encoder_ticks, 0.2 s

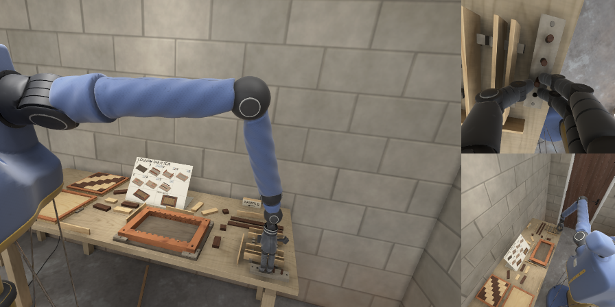R joints 50 107 -118 86 -24 14 -93, 81 -980 43, -1 0 -100, -98 21 1, 5, tips 0 -18 177, 15 10 178, -15 9 178. Torso joints 919. Base. Camera -637 -641 790, 94 -18 -29, -16 -98 9
2619,3261,702,3027,1776,2205,995,5,0,-18,177,15,10,178,-15,9,178,919,0,0,2048

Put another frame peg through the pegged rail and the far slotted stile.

2619,3260,701,3026,1776,2205,995,0,0,-13,175,15,7,176,-15,8,176,919,0,0,2048
